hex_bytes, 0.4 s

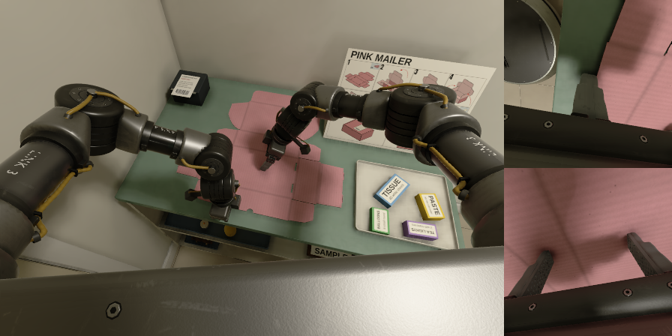R 52 712 462, -31 95 7, -23 0 -97, 100. L -75 716 264, 1 100 7, 22 -7 97, 0. Base. Camera 729, 0 87 50, 100 0 0

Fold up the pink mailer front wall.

8008008008008008001748028686DC5717FE816FFF800800800
